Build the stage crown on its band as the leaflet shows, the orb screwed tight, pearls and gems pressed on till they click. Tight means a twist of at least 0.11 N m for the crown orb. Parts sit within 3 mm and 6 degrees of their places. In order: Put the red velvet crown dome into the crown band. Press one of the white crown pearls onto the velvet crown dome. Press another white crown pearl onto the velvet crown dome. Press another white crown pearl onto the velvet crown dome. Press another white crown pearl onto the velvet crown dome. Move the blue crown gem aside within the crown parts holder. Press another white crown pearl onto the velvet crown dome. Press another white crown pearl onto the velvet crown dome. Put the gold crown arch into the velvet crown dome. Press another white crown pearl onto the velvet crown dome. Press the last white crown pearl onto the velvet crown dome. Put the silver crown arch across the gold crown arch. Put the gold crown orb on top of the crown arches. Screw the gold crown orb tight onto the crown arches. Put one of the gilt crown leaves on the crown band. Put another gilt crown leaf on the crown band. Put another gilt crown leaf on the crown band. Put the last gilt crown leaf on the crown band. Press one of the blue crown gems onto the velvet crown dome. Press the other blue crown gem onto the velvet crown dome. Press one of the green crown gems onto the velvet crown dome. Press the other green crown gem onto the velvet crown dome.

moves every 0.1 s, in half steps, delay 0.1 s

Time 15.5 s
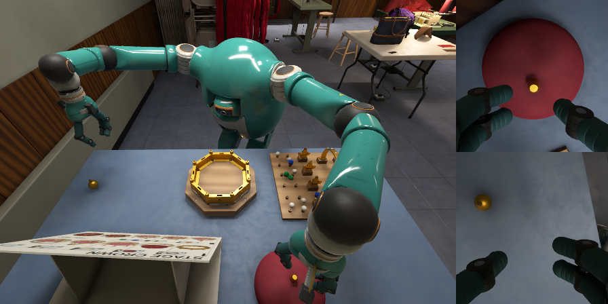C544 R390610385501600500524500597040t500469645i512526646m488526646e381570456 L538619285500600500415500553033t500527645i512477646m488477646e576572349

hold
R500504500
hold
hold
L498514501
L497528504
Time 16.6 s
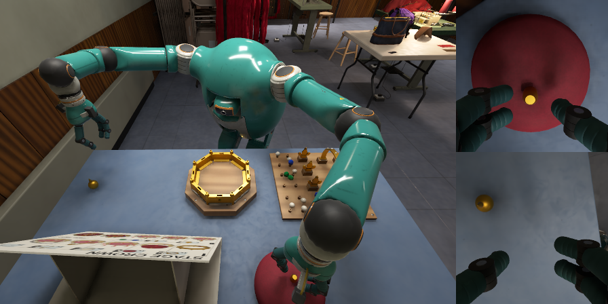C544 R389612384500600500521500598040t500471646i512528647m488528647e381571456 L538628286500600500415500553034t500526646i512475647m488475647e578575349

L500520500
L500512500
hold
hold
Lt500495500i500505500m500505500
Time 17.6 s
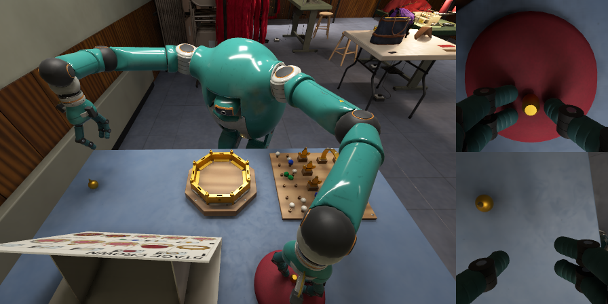C544 R389612384500600500521500598040t500471646i512528647m488528647e381571456 L538632286500600500415500553021t500519646i512480647m488481647e578577349

Lt500494500i500506500m500506500
Lt500494500i500506500m500506500
Lt500500499i500506500m500506500
Li500506499m500506499
Lt500501499i500507499m500507499
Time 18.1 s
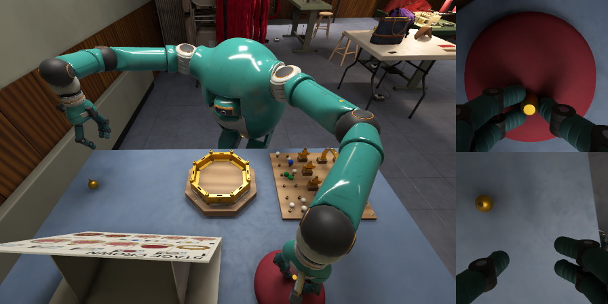C544 R389612384500600500521500598040t500471646i512528647m488528647e381571456 L538632286500600500415500553010t500514646i512487647m488488647e578577349

hold
Li500501500m500501500
Lt500492497i500503498m500503498
Lt500486494i500507496m500507496
Lt500483492i500511495m500511495
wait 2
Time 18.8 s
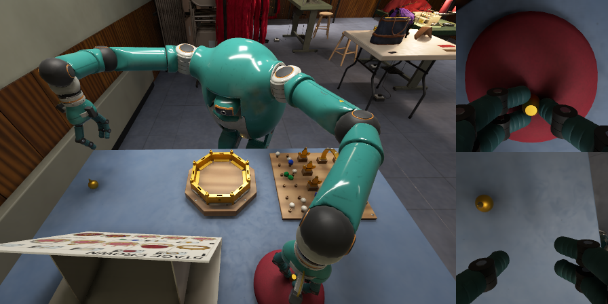C544 R389612384500600500521500598040t500471646i512528647m488528647e381571456 L538632286500600500415500553005t500513645i512490646m488492646e578577349

L500484500
L500464500
L496444506
L490434516
L480432533
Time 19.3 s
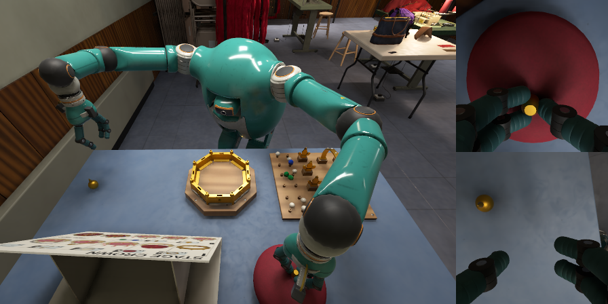C544 R389612384500600500521500598040t500471646i512528647m488528647e381571456 L537624287500600500415500553004t500513644i512490646m488493646e578574349

L471436551
L463448568
L454460581
L448470593
L444478601e511480508
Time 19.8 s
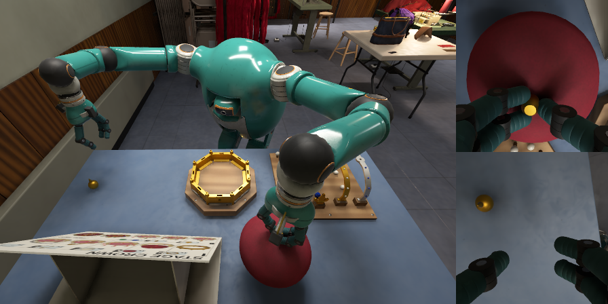C544 R389612384500600500521500598040t500471646i512528647m488528647e381571456 L527609304500600499415500553004t500513644i512490646m488493646e583568352

L441482605502500499500
L441482605
L440484603
L440482603
L441482605
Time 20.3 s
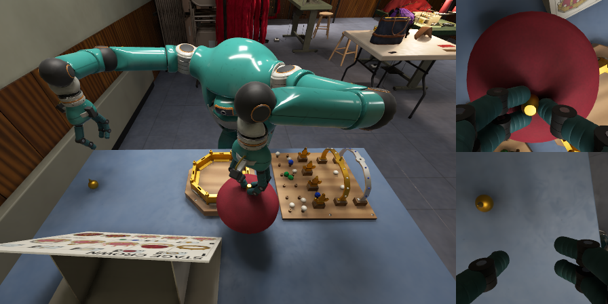C544 R389612384500600500521500598040t500471646i512528647m488528647e381571456 L512604333500600499415501553004t500513644i512490646m488493646e583565353

L440482603
L442488598e448484489
L448498591e449484491
L459510577
L468522559
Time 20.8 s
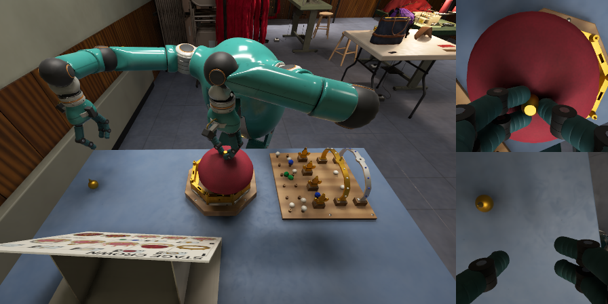C544 R389612384500600500521500598040t500471646i512528647m488528647e381571456 L497602360500600500415500553004t500513644i512490646m488493646e571561350

L478532539
L486536522500500500500
L493532510
L497524504
L500514500
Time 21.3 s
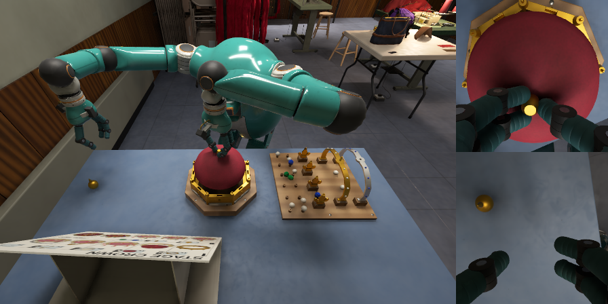C544 R389612384500600500521500598040t500471646i512528647m488528647e381571456 L493610368500600500415500553004t500513644i512490646m488493646e564564348

hold
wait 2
L501502502
L501506502499500498500
L499508503496500497500
L499510503496500497500
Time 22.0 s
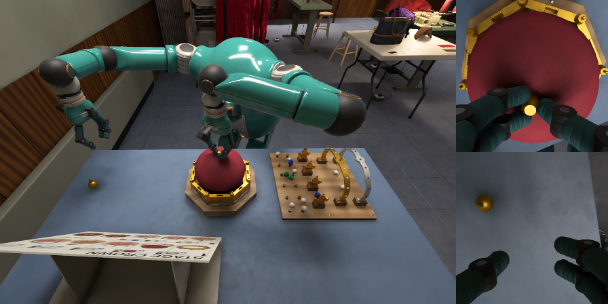C544 R389612384500600500521500598040t500471646i512528647m488528647e381571456 L493612368501600500415501553004t500513644i512490646m488493646e564565348

L500510500
L500510500
L500510500
L500510500
L500510500
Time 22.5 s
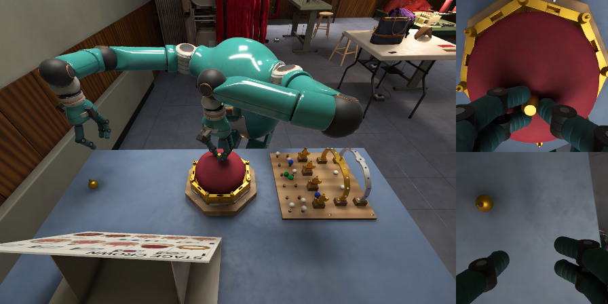C544 R389612384500600500521500598040t500471646i512528647m488528647e381571456 L493615368502600498415503553004t500513644i512490646m488493646e563566348

L500510500
L500510500
L500510500
L500510500
L500510500
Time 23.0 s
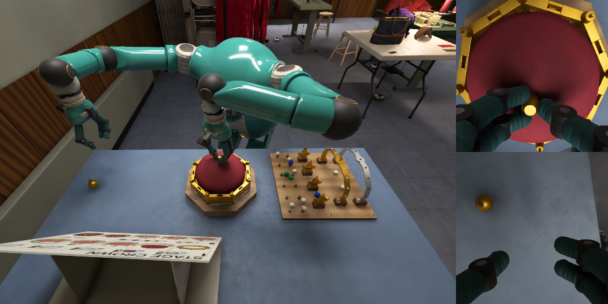C544 R389612384500600500521500598040t500471646i512528647m488528647e381571456 L493617368502600498415503553004t500513644i512490646m488493646e563567347

L500510500
L500510500
L500508500
L500506500
L500504500
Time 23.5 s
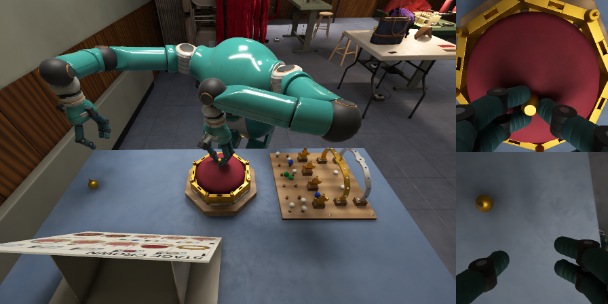C544 R389612384500600500521500598040t500471646i512528647m488528647e381571456 L493620368502600498415502553004t500513644i512490646m488493646e563568347

L500502500
L500500500
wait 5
Lt500491496i500508497m500506497
Lt500498499i500502499m500502499
Lt500501500i500499500m500499500
Lt500502500i500497500m500498500
Lt500503500i500496500m500497500
Lt500505500i500493500m500493500
Lt500511500i500488500m500485500
Lt500508500i500491500
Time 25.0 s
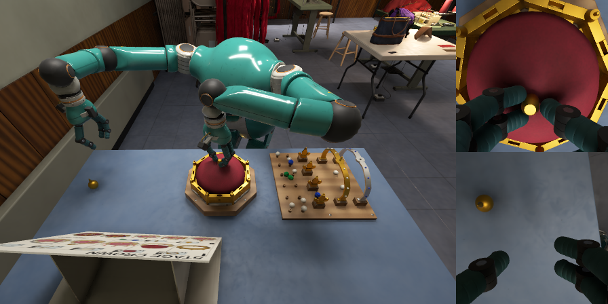C544 R389612384500600500521500598040t500471646i512528647m488528647e381571456 L493621368502600498415502553012t500517645i512486646m488489646e563569347

Lt500505501m500492501
hold
L502494499
L502478499
L500462500
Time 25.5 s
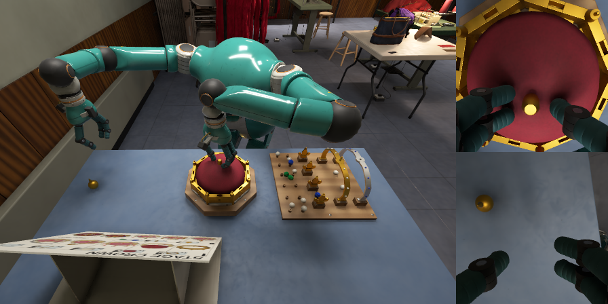C544 R389612384500600500521500598040t500471646i512528647m488528647e381571456 L493620368502600498415503553030t500525646i512477646m488477647e563569347

L499450503
L500452500
L500470500
L500490500
hold
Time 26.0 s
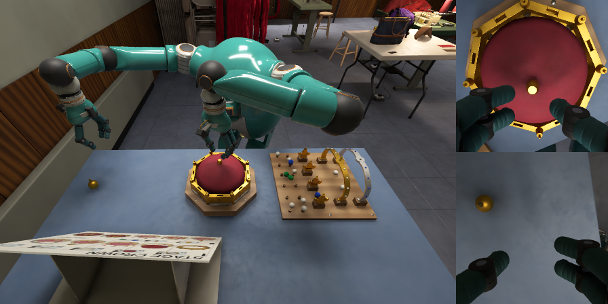C544 R389612384500600500521500598040t500471646i512528647m488528647e381571456 L493610368502600498415502553030t500524646i512477646m488477647e563564348

hold
hold
B499498503
B498494510
B497488519
B495482527
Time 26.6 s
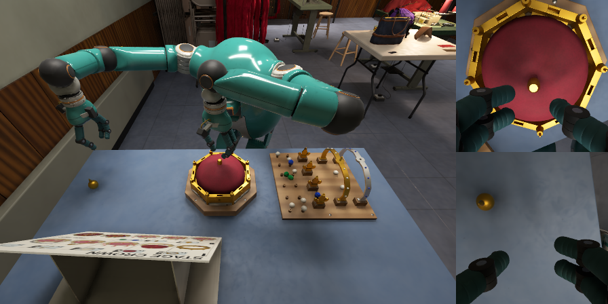C544 R390612383500600501520500598040t500471646i512528647m488528647e380571455 L494609368502600498415502552030t500524646i512477646m488477647e564564349

B494476534
B493472541
B492469547
B492466551
B492464553
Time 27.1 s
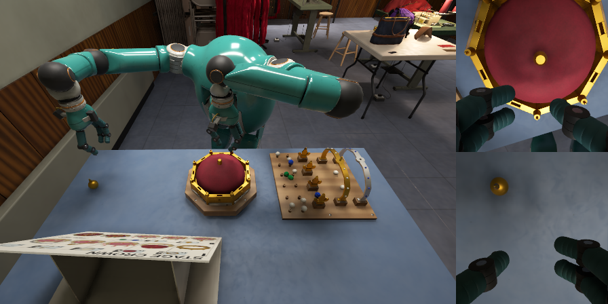C544 R394612377500600501506500600040t500471646i512528647m488528647e375571446 L499609376502600498408502540030t500524646i512477646m488477647e571564367

B491464554
B491465554
B492466552
B492468548
B493471543
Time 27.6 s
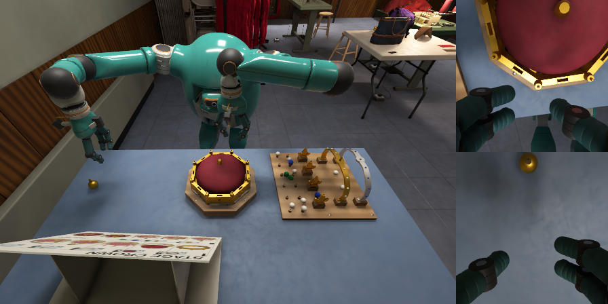C544 R401612368500600500486500599040t500471646i512528647m488528647e369571432 L505609389502600499402502520030t500524646i512477646m488477647e577564394

B494476536
B495481529
B496486522
B498492513
hold
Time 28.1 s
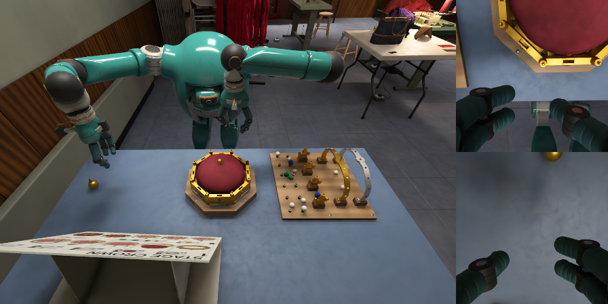C544 R407612363500600500473500596040t500471646i512528647m488528647e366571422 L507609397503600499400503508030t500524646i512477646m488477647e578564411

hold
hold
hold
hold
L507496501t500496500i500503501m500503500
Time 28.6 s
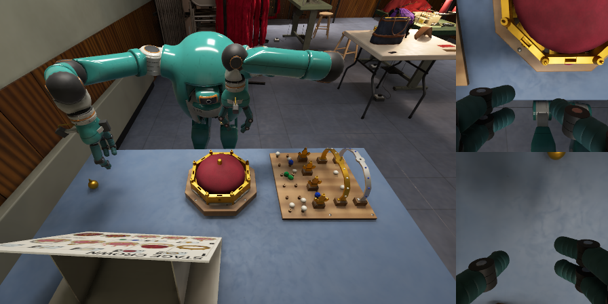C544 R408612362500600500472500596040t500471646i512528647m488528647e366571422 L507609397502600499400503507030t500524646i512477646m488477647e578564412

L519496502500502500500t500495499i500502500m500504499
L537506505t500497500m500503500
L554520506501504502500t500496499i500503499m500504499
L574538507501506502500t500491497i500507498m500507498
L588550509501506502500t500501500i500501500m500500501
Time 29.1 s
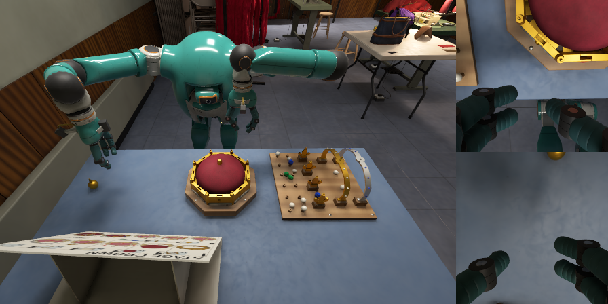C544 R407612363500600500472500596040t500471646i512528647m488528647e366571422 L514611398502600499400502509023t500520645i512479646m488481647e585565417

L596558512501508502500t500503501m500498501
L596560512500508500500t500505502
L589558511500506500500
L577554508501506502500
L558548506
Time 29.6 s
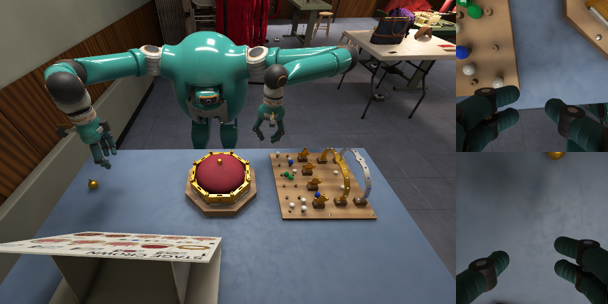C544 R408612363500600500472500596040t500471646i512528647m488528647e366571422 L539626400501600500401501515023t500520646i512481646m488481647e603567439

L544540504500504500500
L528530503
L514522502
L504512500
hold
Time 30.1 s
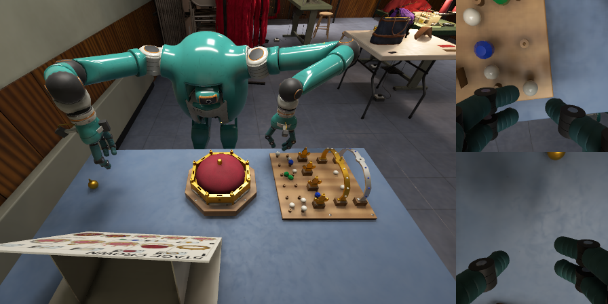C544 R408612363500600500472500596040t500471646i512528647m488528647e366571422 L550636401500600500402500518023t500521646i512481646m488481647e607566449

hold
L498512501
L497524499
L496532497
L498532496
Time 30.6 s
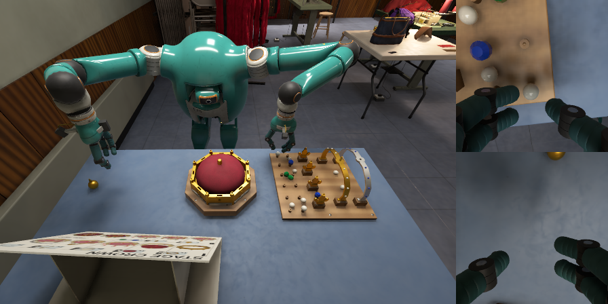C544 R408612363500600500472500596040t500471646i512528647m488528647e366571422 L550639401500600500402500518023t500521646i512481646m488481647e607567448

L500528500
L500520500
L500510500
hold
hold
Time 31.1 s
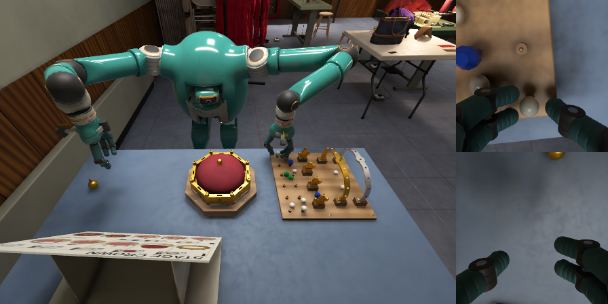C544 R408612363500600500472500596040t500471646i512528647m488528647e366571422 L549646401500600500402500518023t500521646i512481646m488481647e607570446

Lt500494500i500504501m500506500
hold
Lm500506500
Lt500494500i500506500m500506500
Lt500495500i500506500m500506500
Lt500499500i500506500m500502500
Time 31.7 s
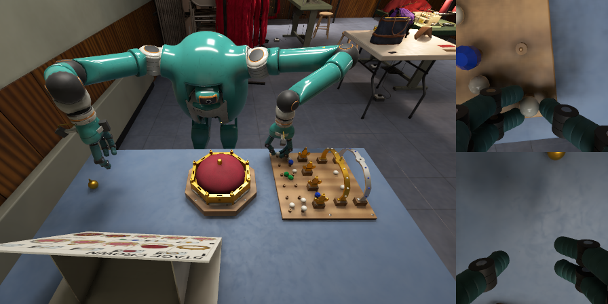C544 R408612363500600500472500596040t500471646i512528647m488528647e366571422 L549646401500600500402500518012t500515646i512485647m488486647e607570446

Lt500497499i500503499m500503499
Lt500492496i500505497m500506497
Lt500488494i500507496m500508496
Lt500487494i500508496m500508496
Lm500508497
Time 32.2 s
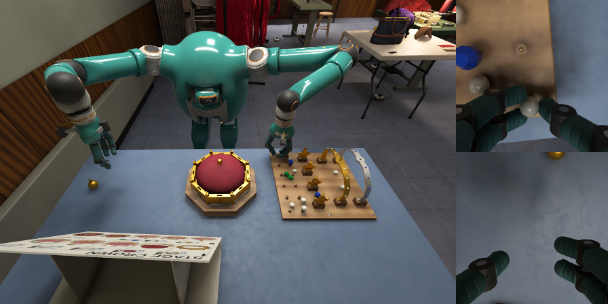C544 R408612363500600500472500596040t500471646i512528647m488528647e366571422 L549646401500600500402500518008t500513645i512487647m488489647e607570446

Lt500489496
hold
hold
L499484498
L496468495
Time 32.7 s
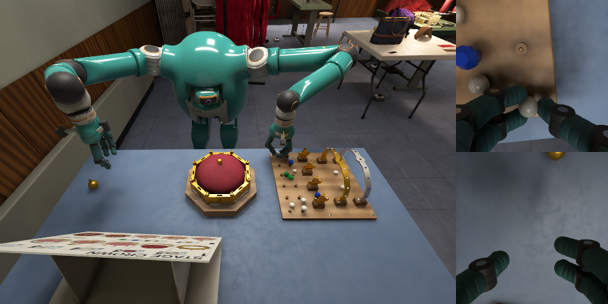C544 R408612363500600500472500596040t500471646i512528647m488528647e366571422 L549646401500600500402500518007t500512645i512487646m488489647e607570446

L484462479e492492482
L468464460
L449466438
L437466421
L428466412
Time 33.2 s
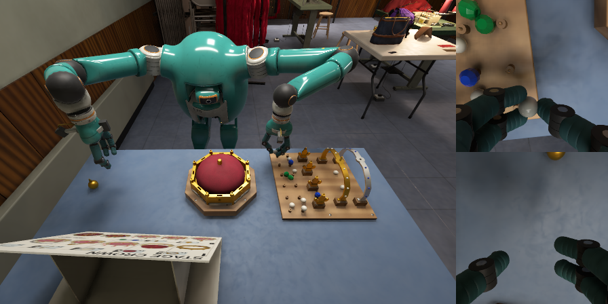C544 R408612363500600500472500596040t500471646i512528647m488528647e366571422 L543636393500600500402500518007t500512645i512487646m488489647e603570437

L425468409
L426468409
L425468407e413500422
L424470408
L425470409
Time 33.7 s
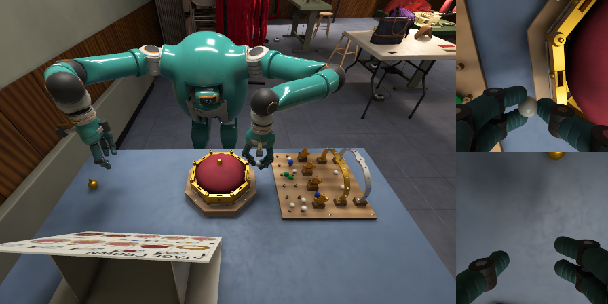C544 R408612363500600500472500596040t500471646i512528647m488528647e366571422 L522627368500600501402500518007t500512645i512487646m488489647e582575413

L432476417500500500500
L441482426
L456494443
L468502460
L482510475
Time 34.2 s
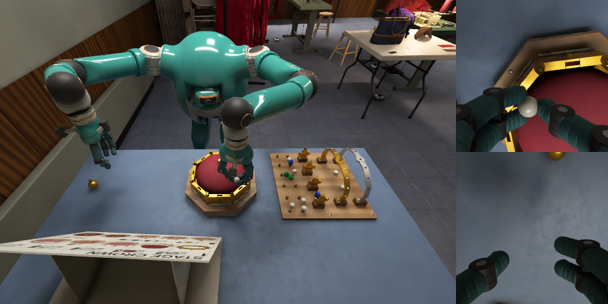C544 R407612362500600500472500596040t500471646i512528647m488528647e366571422 L505621347500600501402500518007t500512645i512487646m488489647e557574400

L492514488
L498510496
L502504499498500501500
hold
L500500500
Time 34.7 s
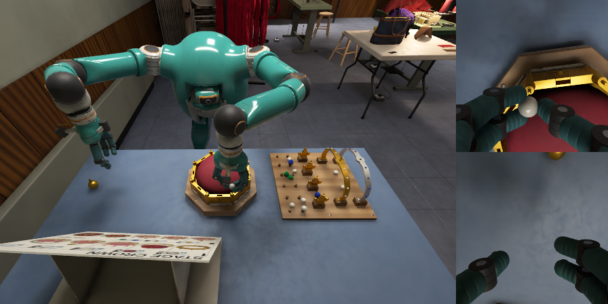C544 R408612363500600500472500596040t500471646i512528647m488528647e366571422 L502623344500600500402500518007t500512645i512487646m488489647e553575399

hold
L499506498
L499510498
L499512498
L497510499
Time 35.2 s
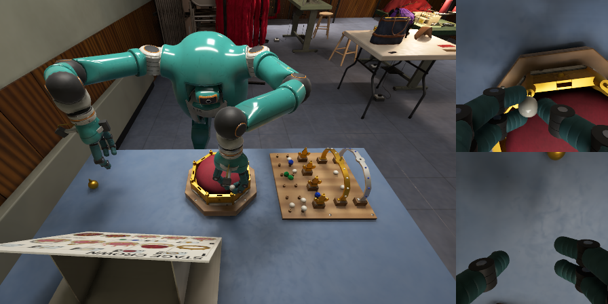C544 R408612363500600500472500596040t500471646i512528647m488528647e366571422 L502625344500600500402500518007t500512645i512487646m488489647e553576399

L497510499
L499510498
L502510499
L500510500
L500508500
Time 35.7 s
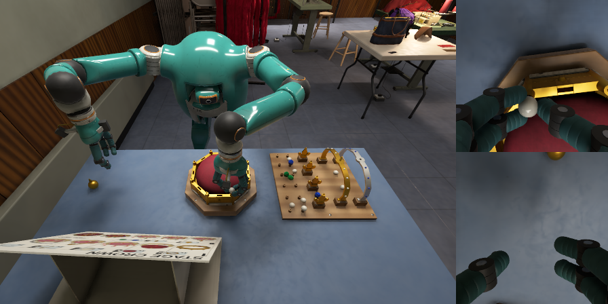C544 R408612363500600500472500596040t500471646i512528647m488528647e366571422 L502628343500600500402500518007t500512645i512487646m488489647e552577398

L500508500
L500508500
L500508500
L500506500
L500506500
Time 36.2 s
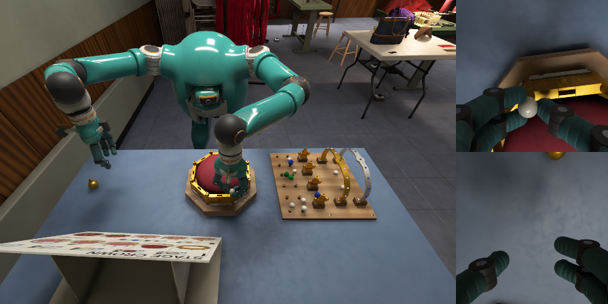C544 R408612363500600500472500596040t500471646i512528647m488528647e366571422 L502629343500600500402500518006t500512645i512487646m488489647e553578398

hold
hold
L500500500
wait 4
L499502498
L501502497t500493497i500506498m500506498
Lt500498499i500502499m500502499
Lt500501500i500499500m500499500
Lt500502500i500497500m500498500
Lt500503500i500496500m500497500
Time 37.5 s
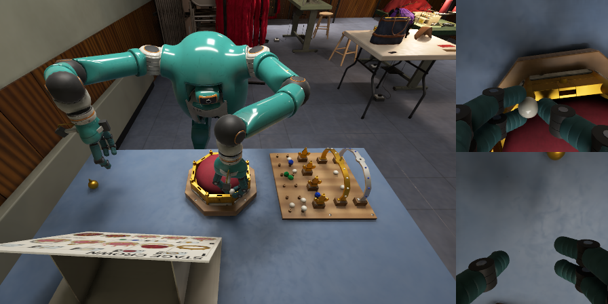C544 R408612363500600500472500596040t500471646i512528647m488528647e366571422 L502630343500600500402500518008t500513645i512487646m488488647e553578398

Lt500505500i500495500m500495500
Lt500506500m500493500
hold
Lm500497500
hold
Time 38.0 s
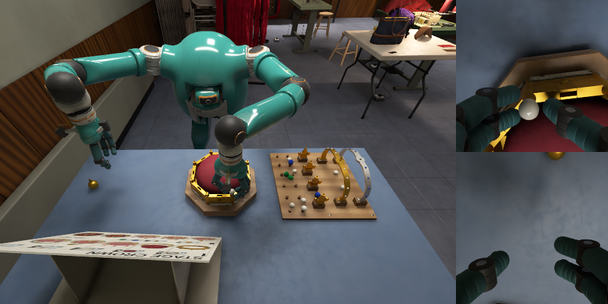C544 R408612363500600500472500596040t500471646i512528647m488528647e366571422 L502630343500600500402500518021t500519646i512481646m488481647e553578398

L500496500
L500480500
L504466500
L517464499
L539470497
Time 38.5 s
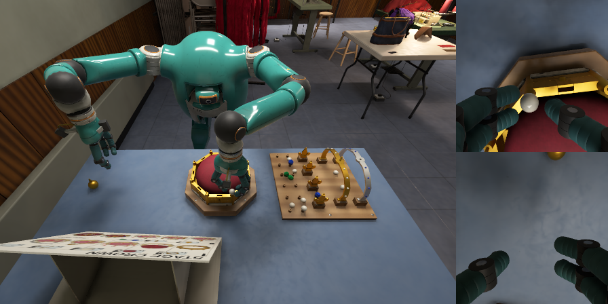C544 R407612363500600500472500596040t500471646i512528647m488528647e366571422 L502626343500600500402500518022t500520646i512481646m488481647e553576398

L565486494
L590502493
L607516492
L615524490
L619530491
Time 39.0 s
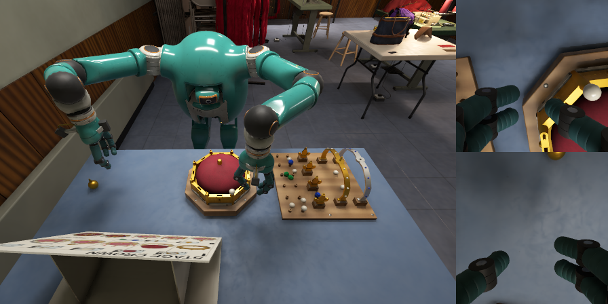C544 R408612363500600500472500596040t500471646i512528647m488528647e366571422 L522623342500600500402500518022t500520646i512481646m488481647e565575403

L617530491
L607530492
L593530492
L573528495500500500500
L554526497
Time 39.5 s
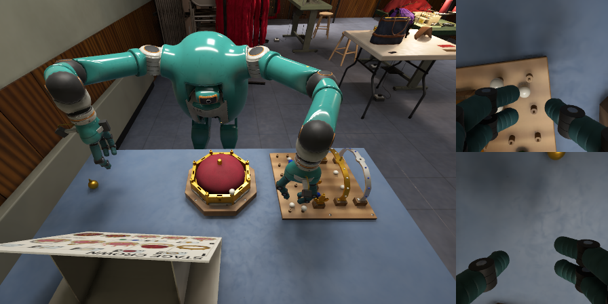C544 R408612363500600500472500596040t500471646i512528647m488528647e366571422 L552632339500600500402500518022t500520646i512481646m488481647e577579409

L532522498
L515518500
hold
L502502499
hold
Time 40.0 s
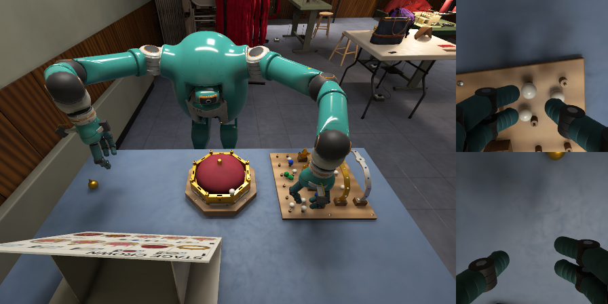C544 R408612363500600500472500596040t500471646i512528647m488528647e366571422 L560637338500600500402500518022t500520646i512481646m488481647e580581411

hold
L500512500
L500524500
L500532500
L499532498
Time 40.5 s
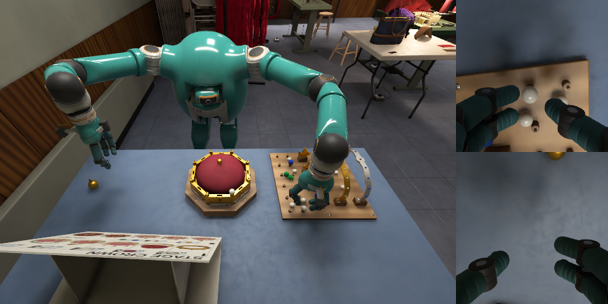C544 R408612363500600500472500596040t500471646i512528647m488528647e366571422 L560640338500600500402500518022t500520646i512481646m488481647e580582411

L499526498
L500518500
L500510500
hold
hold
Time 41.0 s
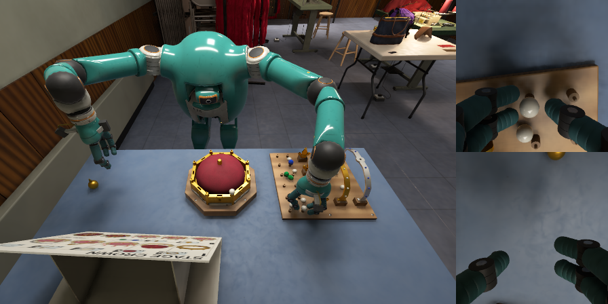C544 R408612363500600500472500596040t500471646i512528647m488528647e366571422 L560646338500600500402500518022t500520646i512481646m488481647e579585410

Lt500496500i500504500m500505500
Lt500495500i500505500m500506500
Lt500495500
Lt500495500i500505500m500506500
Lt500495500i500505500m500506500
Lt500497500i500505500m500506500
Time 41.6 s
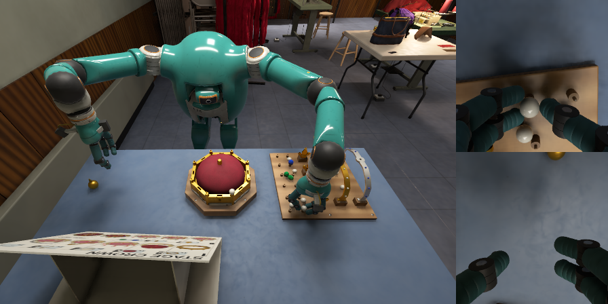C544 R408612363500600500472500596040t500471646i512528647m488528647e366571422 L560646338500600500402500518012t500515646i512486646m488486647e580585410

Lt500498499i500501500m500502499
Lt500494497i500503498m500504497
Lt500490495i500506497m500507496
Lt500488495i500508496m500509496
Li500507497
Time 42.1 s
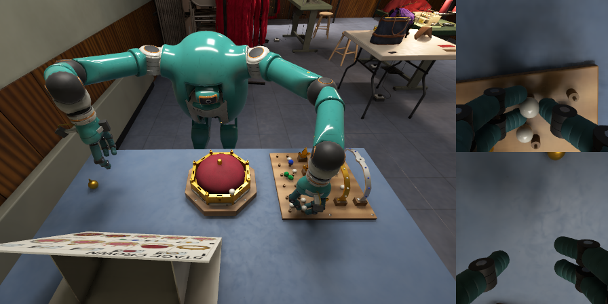C544 R408612363500600500472500596040t500471646i512528647m488528647e366571422 L560645338500600500402500518008t500513645i512488646m488488646e580585410

Lt500490496
hold
hold
L500484500
L496466500
L480454500
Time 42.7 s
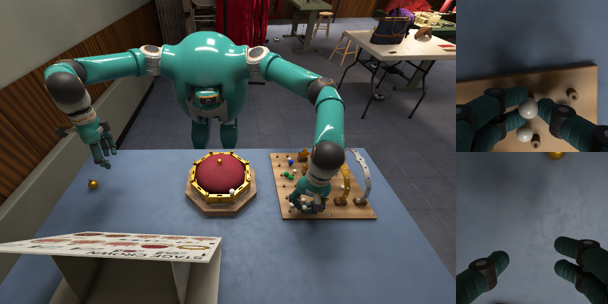C544 R408612362500600500472500596040t500471646i512528647m488528647e366571422 L560644338500600500402500518007t500512645i512488646m488488646e580584410

L460452503500502500500
L434452505500504500500
L412456506500506500500
L395462507500506500500
L388468506500506500500
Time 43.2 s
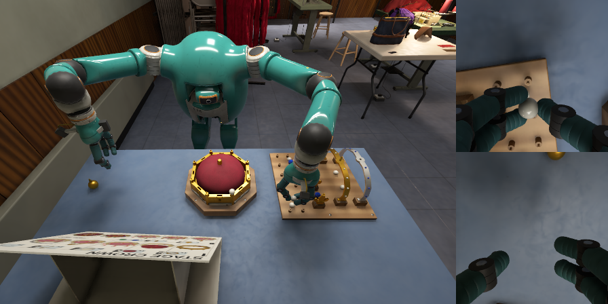C544 R408612363500600500472500596040t500471646i512528647m488528647e366571422 L546632339500600500402500521007t500512645i512488646m488488646e576579408

L386470507501508502500
L384470508501508502500e438484472
L384470508500508500500e433480474
L384472508500508500500
L387474509500506500500
